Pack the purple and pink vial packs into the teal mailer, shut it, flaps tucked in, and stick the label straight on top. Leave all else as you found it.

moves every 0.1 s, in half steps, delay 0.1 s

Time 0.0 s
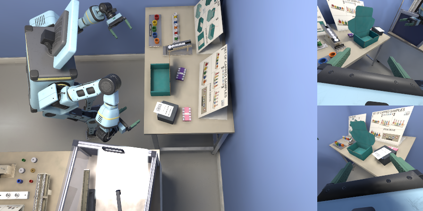C569 R449918394570530565569496428110e427847413 L429923545558531425421500439110e332946577

hold
B503501499
B511503495
B522506490
B532510486
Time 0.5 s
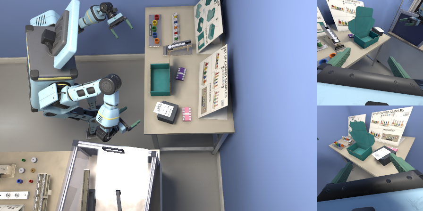C569 R451917394571530564568496427110e430847413 L433923545557531424420500440110e338946579

B542512482
B550514479
B556516476
B561517473
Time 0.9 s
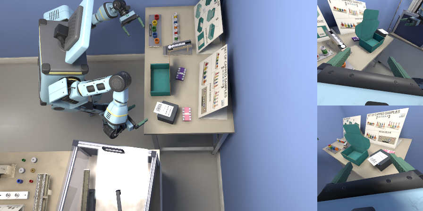C569 R463917397574530560564496423110e441847416 L453923549553531421417500445110e356946586

B563517472
B563517472
B562517473
B559516474
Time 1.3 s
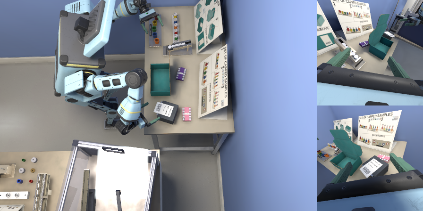C569 R483918400579530554557496418110e461847420 L485923551546531417412500452110e390946596

B554515477
B547513480
B539511483
B529509487
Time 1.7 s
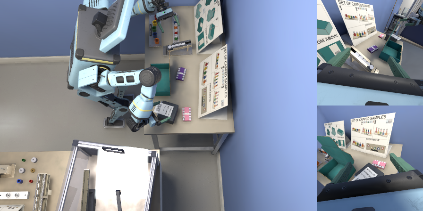C569 R499918400582531548552496415110e479847423 L512924551540531414409500458110e421946603

B518506491
B507502496
hold
hold
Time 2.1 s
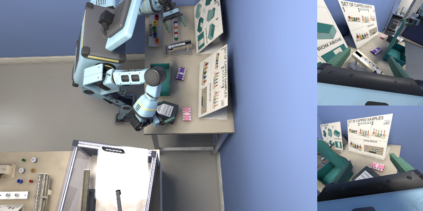C569 R503918400583531546550496413110e486847423 L520924551538531413408500460110e433946605

hold
hold
hold
hold
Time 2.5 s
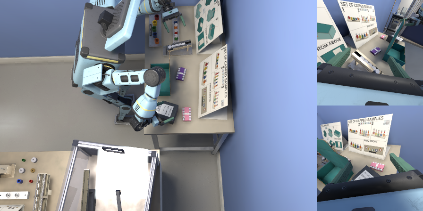C569 R503918400583531547550496413110e486847423 L519923551538531413408500460110e433946605

hold
R529486469474500506464e484460520 L504510476510508502464
R559472437448500513500e481448550 L505518454520514504500
R569464423438500515500e491470572 L507520446524516504500
